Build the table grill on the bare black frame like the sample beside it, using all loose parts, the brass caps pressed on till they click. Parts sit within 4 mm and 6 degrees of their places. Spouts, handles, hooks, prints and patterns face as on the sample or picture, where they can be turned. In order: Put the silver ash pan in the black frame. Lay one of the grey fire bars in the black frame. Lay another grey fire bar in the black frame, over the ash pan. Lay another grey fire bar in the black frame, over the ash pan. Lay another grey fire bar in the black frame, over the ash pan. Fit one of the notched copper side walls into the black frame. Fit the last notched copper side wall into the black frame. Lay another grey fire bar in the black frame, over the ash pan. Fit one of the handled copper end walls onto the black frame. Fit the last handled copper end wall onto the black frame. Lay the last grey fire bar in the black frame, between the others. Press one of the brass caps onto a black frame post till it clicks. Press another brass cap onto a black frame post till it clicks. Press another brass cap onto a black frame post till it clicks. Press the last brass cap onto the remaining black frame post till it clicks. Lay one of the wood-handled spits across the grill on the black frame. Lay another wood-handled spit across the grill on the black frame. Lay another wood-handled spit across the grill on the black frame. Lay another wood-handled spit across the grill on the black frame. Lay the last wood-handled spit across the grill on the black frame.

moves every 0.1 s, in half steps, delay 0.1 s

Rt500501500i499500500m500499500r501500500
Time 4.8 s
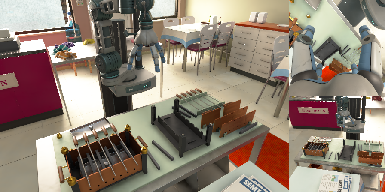C529 R500577466500600500588500548161t500407658i593500658m500593658r407500658e444521507

R499502496t500512500i488500500m500488500r512500500e491500497
R500508494e482500498
R497512501t500511499i489500499m500489499r511500499e481502506
R499512508t500511499i490500499m500490499r510500499e492502512
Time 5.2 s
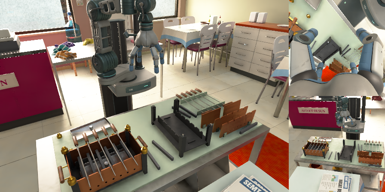C529 R500579466500600501588500548143t500419658i581500658m500581658r419500658e442521507

R502512505t500512500i489500500m500489500r511500500e497502509
R500530500t500512500i488500500m500488500r512500500e500504511
R500564500t500513500i488500500m500488500r512500500e503506510
R500588500t500512500i488500500m500488500r512500500e506506508
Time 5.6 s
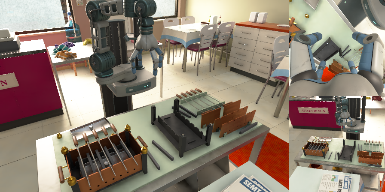C529 R500587466500600500588500548115t500435657i568500658m500568658r432500658e442522508

R500590500t500512500i488500500m500488500r512500500
R500574500t500512500i488500500m500488500r512500500
R499548502t500512500i488500500m500488500r512500500
R499526502t500512500i488500500m500488500r512500500
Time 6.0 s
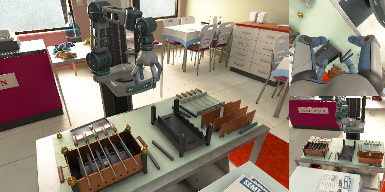C529 R500602466500600500588500548085t500450657i554500658m500554658r446500658e443523508

R500512500t500512500i488500500m500488500r512500500
Rt500512500i488500500m500488500r512500500
Rt500512500i487500500m500488500r512500500
Rt500512500i487500500m500487500r513500500
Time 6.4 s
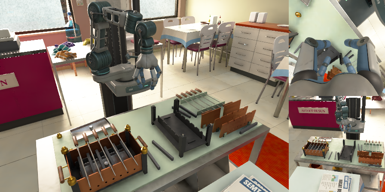C529 R500604466500600500588500548056t500465658i540500658m500540658r460500658e443523508

Rt500505500i487500500m500487500r513500500
R500492500t500505500i494500500m500493500r507500500
R500480500t500503500i494500500m500494500r506500500e500484500
R500470500t500504499i494500498m500494498r506500498e502468501
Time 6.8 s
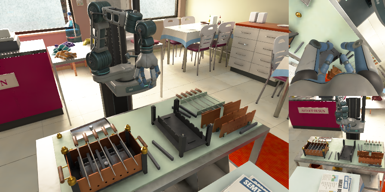C529 R500602466500600500588500548036t500473658i529500658m500529658r471500658e443522508

R500470500t500501500i498500500m500498500r502500500e502466501
R500482500i499500500m500499500r501500500e500480500
hold
R501500498
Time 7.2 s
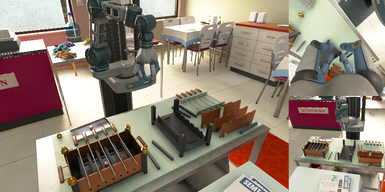C529 R500598466500600500588500548033t500474658i526500657m500526657r474500657e443517508

hold
hold
hold
B499500497
B497500489
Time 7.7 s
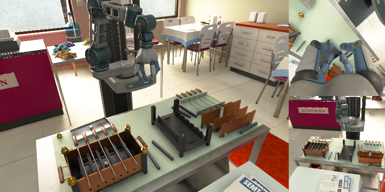C529 R500598466500600500588500548033t500474658i526500657m500526657r474500657e443517508

B494500479
B491500468
B488500459
R497500501 B486501451
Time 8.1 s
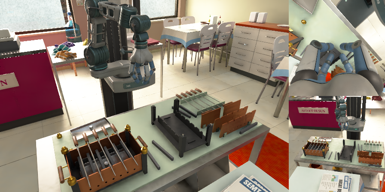C529 R490598466500600500592500540033t500474658i526500657m500526657r474500657e437517513

B484501444
B482501438
B480501433
B479501428
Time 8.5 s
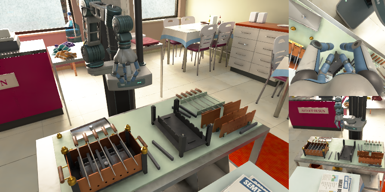C529 R469598469500600500598500522033t500474658i526500657m500526657r474500657e426517525

B478502424
R498500499 B477502421
B477502421
B477502423
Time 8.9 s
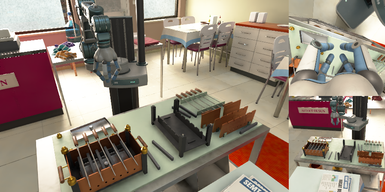C529 R443598477500600500600500498033t500474658i526500657m500526657r474500657e416517542

B477502423
B478502426
B480502430
B481502436
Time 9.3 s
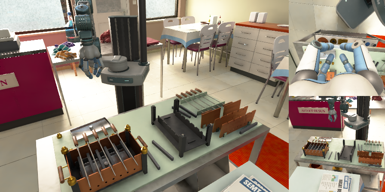C529 R422598491500600500597500475033t500474658i526500657m500526657r474500657e410517561

R503500499 B483501442
B485501449
B487501455
B489501463
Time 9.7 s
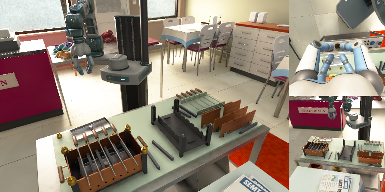C529 R409598504500600500591500459033t500474658i526500657m500526657r474500657e408517575

B492501473
R501500498 B495501483
R501500496 B498501492
B500501501
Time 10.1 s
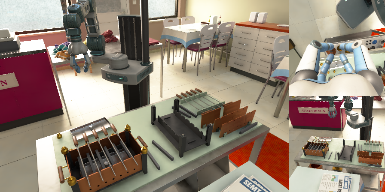C529 R405598509500600500589500454033t500474658i526500657m500526657r474500657e408517579

B500501507
B500501514
B500501521
B500501527
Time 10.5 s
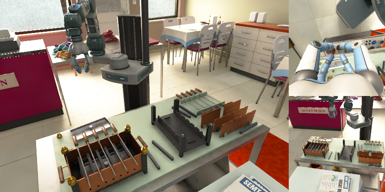C529 R408598507500600500591500458033t500474658i526500657m500526657r474500657e409517577

B500501532
R502500501 B500501538
B500501544
B500501549
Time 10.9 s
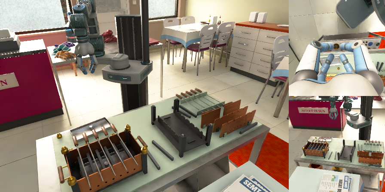C529 R419598502500600500595500468033t500474658i526500657m500526657r474500657e411517572

B500501554
B500501558
B499501562
B499501566
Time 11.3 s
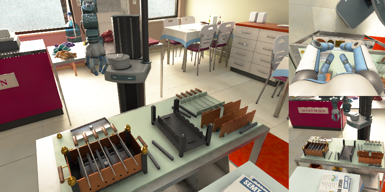C529 R436598497500600500599500486033t500474658i526500657m500526657r474500657e416517565

B499501571
B500501574
R503500499 B500501577
B499501579
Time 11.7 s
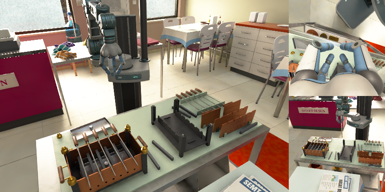C529 R462598495500600500599500511033t500474658i526500657m500526657r474500657e424517556

B499501581
B499501583
B499501583
B499501584
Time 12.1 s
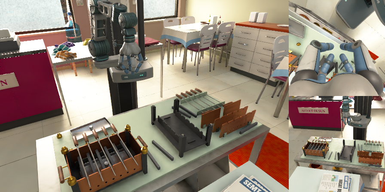C529 R484598499500600500594500533033t500474658i526500657m500526657r474500657e435517550

B499501584
B499501584
B499501582
B499501581
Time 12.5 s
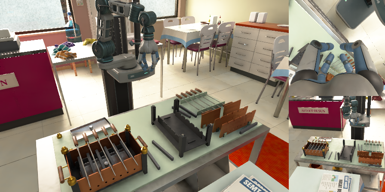C529 R508598510500600500583500556033t500474658i526500657m500526657r474500657e448517546

B499501579
B499502578
B498502575
B498502571
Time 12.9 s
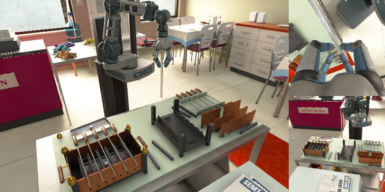C529 R529598527500600500565500576033t500474658i526500657m500526657r474500657e459517546

B499502568
B500502564
B499502558
R498500499 B499502553
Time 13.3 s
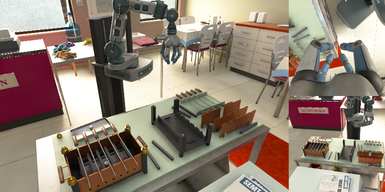C529 R539598540500600500551500586033t500474658i526500657m500526657r474500657e469517548

B499502550
B500502545
B500502539
B500502532
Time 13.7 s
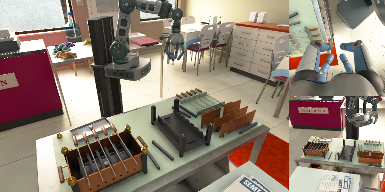C529 R546598553500600500539500592033t500474658i526500657m500526657r474500657e476517550

B499502526
B499502521
R499500497 B500502516
B500502510
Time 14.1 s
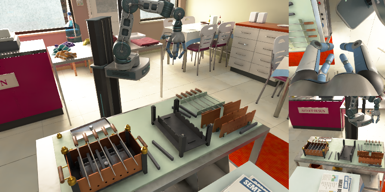C529 R548598559500600500532500595033t500474658i526500657m500526657r474500657e478517552

hold
hold
hold
B500500500
B501500496
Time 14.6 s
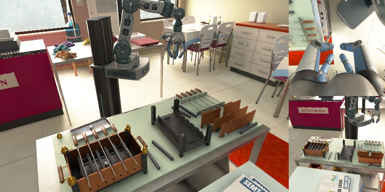C529 R549598559500600500532500595033t500474658i526500657m500526657r474500657e479517552

B505500487
B510500474
B514499458
R499500497 B517499445
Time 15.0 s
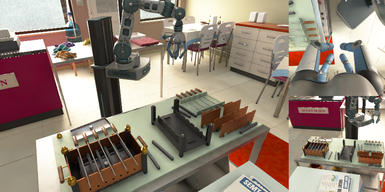C529 R550598555500600500535500594033t500474658i526500657m500526657r474500657e480517549

R499500497 B520498435
B523498427
R501500498 B525497420
B527497415
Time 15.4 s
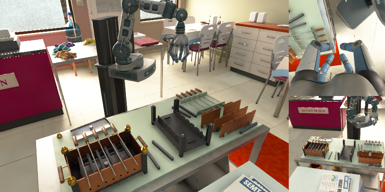C529 R550598536500600500551500586033t500474658i526500657m500526657r474500657e479517542

B529497413
B529496413
B528496415
R498500499 B527496421
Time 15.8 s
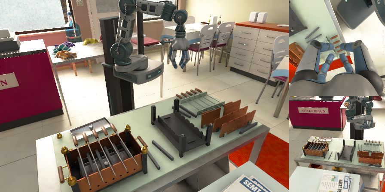C529 R544598509500600500570500571033t500474658i526500657m500526657r474500657e477517533

B525497429
B522497437
B519497446
B516497457
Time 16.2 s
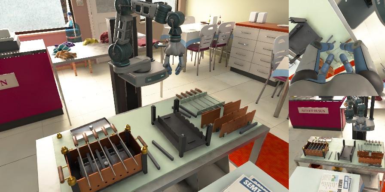C529 R533598489500600500583500555033t500474658i526500657m500526657r474500657e473517526

R502500501 B512498470
B508498483
R501498503 B504498493
R501498503
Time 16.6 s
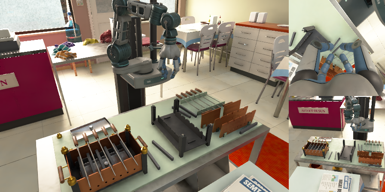C529 R528598481500600500588500548033t500474658i526500657m500526657r474500657e472517523

hold
hold
hold
R484504492500502500500 B500500500
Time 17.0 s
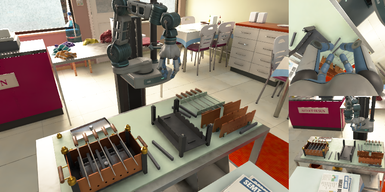C529 R529598481500600500588500548033t500474658i526500657m500526657r474500657e472517523

R463510485500504500500
R433518472500508500500
R408524461500510500500
R391528455500512500500
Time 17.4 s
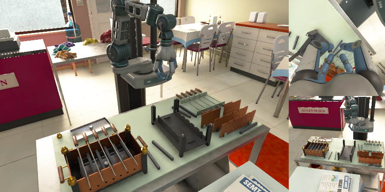C529 R518601476500600500590500544033t500474658i526500657m500526657r474500657e467517525

R386530451500514500500
R386530451500514500500
R386530451499514502500
R383530453499514502500
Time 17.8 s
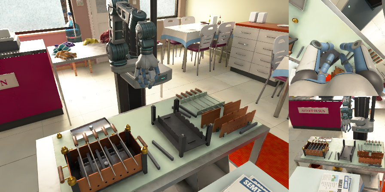C529 R494607466501600501594499535033t500474658i526500657m500526657r474500657e461517525

R384530451499512502500
R384530451497512501500e475518474
R386530451497514501500e472520471
R385530453497514501500e469524462
